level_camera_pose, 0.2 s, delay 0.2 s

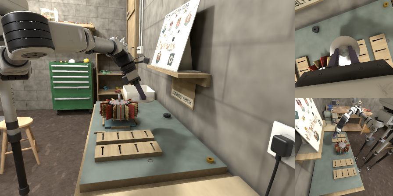R -15 180 772, 46 89 6, 14 -1 -99, 29. Base. Camera 377, 1 24 97, 100 -3 0
R496545443546589506514499401029 B500500500

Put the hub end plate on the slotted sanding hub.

R479529456545589507514500401000
